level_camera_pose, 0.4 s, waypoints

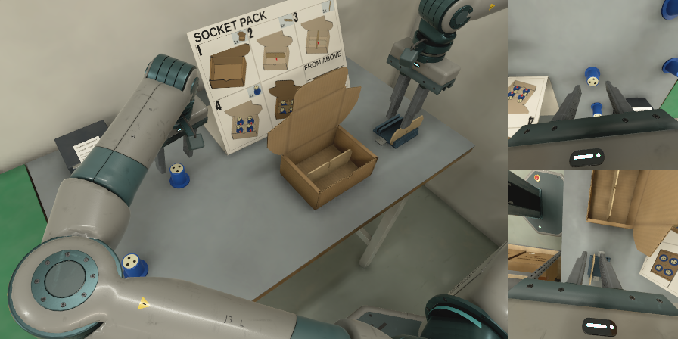R 333 568 612, 0 100 0, -57 0 82, 30. L -175 612 524, -17 97 20, -75 0 -66, 61. Base. Camera 694, 0 78 63, 100 0 0
R583642403500600500443500582030 L456653381483597520425500434061 B500500500

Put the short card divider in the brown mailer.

R595650414500600500443500582030 L456653381483597519425500434061
